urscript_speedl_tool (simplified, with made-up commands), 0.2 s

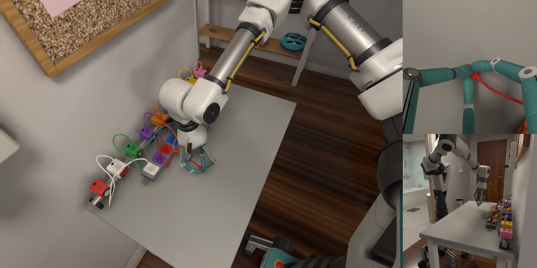R -22 634 356, 14 99 -9, -82 17 54, 4, tips 0 -2 198, 10 3 199, -11 4 199. Base. Camera 681, -3 79 62, 100 4 0

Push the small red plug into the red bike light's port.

speedl(in_tool([0.054, 0.064, -0.014, -0.72, -0.02, -0.06]), a=5)
rq_move(255)
set_thumb([0.000, 0.000, 0.000])
set_index([0.000, 0.000, 0.000])
set_middle([0.000, 0.000, 0.000])
set_base([0.000, 0.000, 0.00])
